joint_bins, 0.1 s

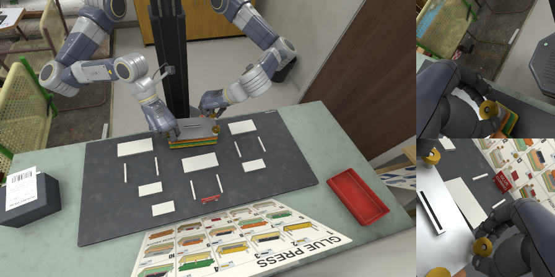R joints 41 63 -76 107 48 -78 31, 493 -88 104, 0 0 -100, 90 44 0, 18, tips 14 29 124, 25 62 125, 6 62 125, -10 43 56, -22 42 51. L joints 30 70 -70 79 103 -98 -78, 437 79 105, 0 0 -100, 60 80 0, 18, tips 16 -28 124, 24 -60 125, 5 -62 125, -10 -43 56, -22 -42 51. Torso joints 543. Base. Camera 870 -79 654, -51 18 -84, 25 97 5

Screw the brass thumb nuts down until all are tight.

123 129 127 129 119 118 149 8 128 128 128 128 128 128 128 128 128 128 128 128 128 128 128 128 128 128 128 128 128 128 6 128 128 128 128 128 128 128 128 128 128 128 128 128 128 128 128 128 128 128
